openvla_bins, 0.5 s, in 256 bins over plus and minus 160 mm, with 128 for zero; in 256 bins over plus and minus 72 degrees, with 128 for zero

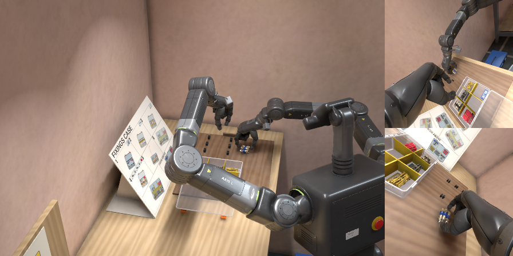R 225 75 2022, -2 83 56, -96 -17 21, 26, tips 15 18 124, 15 75 126, 6 43 75, -10 41 66, -21 39 60. L 113 -12 1741, 1 84 55, -66 42 -63, 12, tips 15 -28 124, 15 -66 125, 6 -43 74, -10 -40 66, -21 -39 60. Camera 1221, -1 -84 -55

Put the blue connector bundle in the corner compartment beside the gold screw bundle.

128 128 128 128 128 128 9 128 134 128 128 120 128 128 128 128 128 128 128 128 128 128 128 128 128 128 128 128 30 128 128 128 128 128 128 128 128 128 128 128 128 128 128 128
